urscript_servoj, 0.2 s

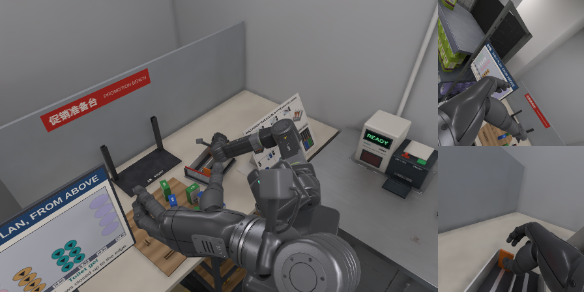R joints 79 69 -107 83 16 -69 145, 522 -627 980, 53 -31 -79, -1 -93 36, 33, tips 14 24 124, 24 73 125, 6 72 126, -10 40 66, -21 39 59. L joints 25 131 68 97 -57 86 -49, 140 179 1668, 64 -75 -18, -74 -66 10, 96, tips 15 12 123, 21 -106 124, 4 -106 125, -13 -107 122, -28 -104 102. Torso joints 379. Base. Camera -58 431 1999, 35 -68 -65, -91 -41 -6
servoj([1.3824, 1.1994, -1.8680, 1.4502, 0.2863, -1.2020, 2.5223]) # right
rq_move(166) # right
set_thumb([0.014, 0.024, 0.124]) # right
set_index([0.024, 0.073, 0.125]) # right
set_middle([0.006, 0.072, 0.126]) # right
set_ring([-0.010, 0.040, 0.066]) # right
set_little([-0.021, 0.039, 0.059]) # right
servoj([0.4386, 2.2877, 1.1942, 1.6969, -1.0015, 1.5096, -0.8577]) # left
rq_move(0) # left
set_thumb([0.015, 0.012, 0.123]) # left
set_index([0.021, -0.106, 0.124]) # left
set_middle([0.004, -0.106, 0.125]) # left
set_ring([-0.013, -0.107, 0.122]) # left
set_little([-0.028, -0.104, 0.102]) # left
set_torso([0.379])
set_base([0.000, 0.000, 0.0000])

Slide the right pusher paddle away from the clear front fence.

servoj([1.3960, 1.2047, -1.8436, 1.6006, 0.2868, -1.3501, 2.5264]) # right
rq_move(163) # right
set_thumb([0.015, 0.022, 0.124]) # right
set_middle([0.006, 0.073, 0.126]) # right
servoj([0.4397, 2.2846, 1.1938, 1.7030, -1.0019, 1.5087, -0.8548]) # left
set_torso([0.381])
set_base([0.000, 0.000, 0.0004])
